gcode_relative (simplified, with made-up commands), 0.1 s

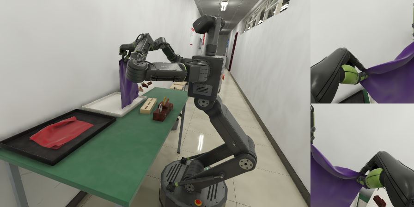R 559 -13 1138, 44 25 -87, 85 19 48, 0, tips 15 38 125, 16 53 126, 6 45 63, -11 43 56, -22 42 51. L 540 162 1139, 47 -13 -87, -88 -3 -47, 0, tips 15 -40 125, 16 -55 126, 6 -45 63, -10 -43 56, -22 -42 51. Base. Camera -123 1083 1235, 39 -86 -33, -90 -43 6

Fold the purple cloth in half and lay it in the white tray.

G4 P0
